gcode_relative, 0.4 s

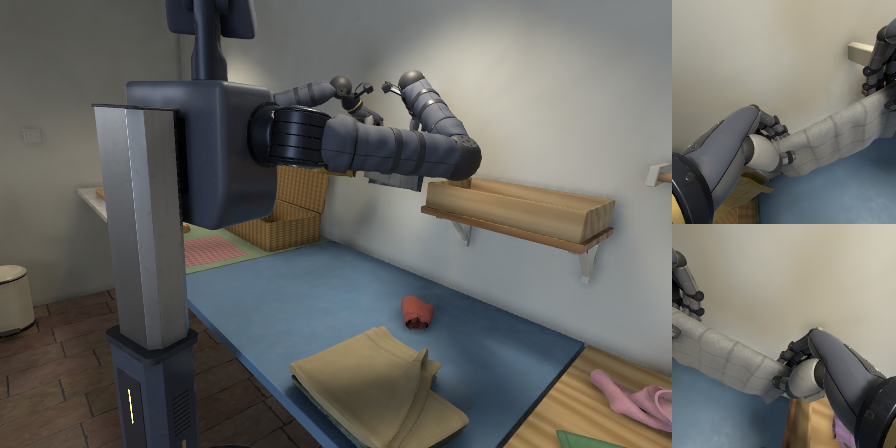R 637 -245 483, 19 16 -97, 95 -28 14, 15, tips 15 31 125, 21 61 127, 3 61 127, -13 61 123, -26 61 109. L 681 -82 482, 7 -24 -97, -95 28 -14, 16, tips 15 -33 125, 21 -64 126, 4 -63 127, -13 -63 123, -28 -62 109. Base. Camera -486 -649 556, 82 50 -27, 53 -84 5

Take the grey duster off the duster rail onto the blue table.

T1 G91 G1 X2.6 Y-0.6 Z3.3 A0.0 B0.0 C0.0 S0.0
T2 G91 G1 X3.6 Y-0.7 Z3.3 A0.0 B0.0 C0.0 S1.0
